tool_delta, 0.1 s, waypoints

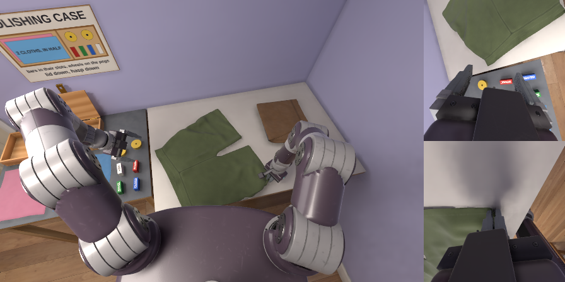R 298 969 382, 0 100 0, 60 0 -80, 7. L -336 757 435, 43 86 27, -22 39 -90, 94. Base. Head 0 58. Camera 1764, 0 85 53, 100 0 0

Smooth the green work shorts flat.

R500504494500500499496 L500500500500500501500 B500500500 E498501
